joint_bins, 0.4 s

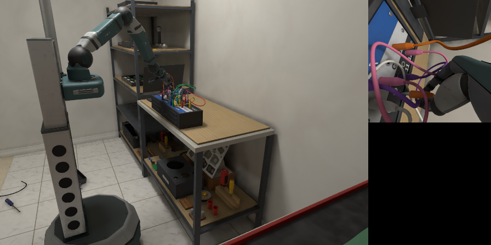R joints -23 47 105 -26 -49, 659 239 961, 56 -26 -79, 49 87 7, 3, tips 15 33 124, 17 56 126, 7 45 62. Torso joints 734. Base. Camera -4 -1337 1339, 40 85 -35, 90 -43 0

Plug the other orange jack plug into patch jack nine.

128 130 126 130 132 0 128 128 128 128 128 128 128 128 128 128 128 128 128
